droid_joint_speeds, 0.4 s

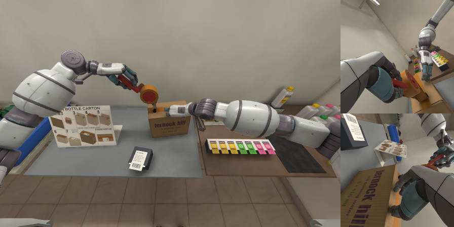R joints 72 51 -82 118 41 -28 -20, 646 -26 1012, 68 12 -72, -2 99 15, 40, tips 20 27 153, 34 88 155, 9 88 154. L joints 56 52 -31 97 115 -66 -55, 679 214 1192, 18 -47 -86, -15 85 -50, 16, tips 21 -38 153, 33 -74 154, 9 -75 154. Torso joints 552. Base. Head 0 46. Camera 129 0 1533, 70 0 -72, 0 -100 0

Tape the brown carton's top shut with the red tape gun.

[0.00, 0.00, 0.00, 0.00, 0.00, 0.00, 0.00, 0.64, 0.000, 0.000, 0.000, 0.000, 0.000, 0.000, 0.000, 0.000, 0.000, -0.24, 0.07, 0.25, -0.13, 0.36, -0.03, -0.31, 0.99, 0.000, 0.000, 0.000, 0.000, 0.000, 0.000, 0.000, 0.000, 0.000, 0.000, 0.000, 0.000, 0.000, 0.00, 0.00]
